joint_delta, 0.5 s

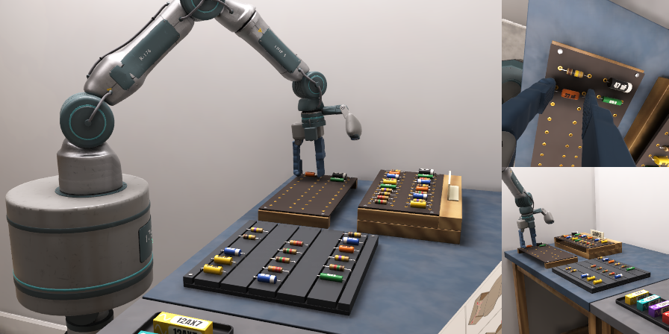R joints -18 40 92 -7 43 136, 630 170 34, 12 -5 -99, 91 -39 13, 50. Torso joints 161. Camera 392 -1283 394, 3 97 -23, 100 -3 -1

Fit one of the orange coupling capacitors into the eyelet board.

R500507503499490502494
